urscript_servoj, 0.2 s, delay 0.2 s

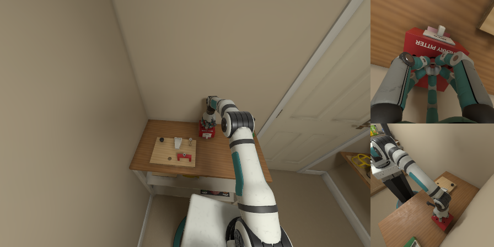R joints -16 64 56 0 59 -48, 738 200 104, 0 0 -100, 43 90 0, 27, tips 0 -20 146, 21 -7 146, 13 18 146, -13 17 146, -19 -6 146. Torso joints 822. Base. Camera 21 208 888, 65 17 -74, 25 -97 0
servoj([-0.2869, 1.1206, 0.9798, -0.0026, 1.0379, -0.8405])
rq_move(212)
set_thumb([0.000, -0.020, 0.146])
set_index([0.021, -0.007, 0.146])
set_middle([0.013, 0.018, 0.146])
set_ring([-0.013, 0.017, 0.146])
set_little([-0.019, -0.006, 0.146])
set_torso([0.822])
set_base([0.000, 0.000, 0.0000])

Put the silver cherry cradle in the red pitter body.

servoj([-0.2862, 1.1379, 0.9749, -0.0026, 1.0256, -0.8416])
rq_move(236)
set_thumb([0.000, -0.004, 0.137])
set_index([0.001, 0.000, 0.134])
set_middle([0.000, -0.001, 0.133])
set_ring([0.001, -0.001, 0.133])
set_little([0.001, 0.000, 0.133])
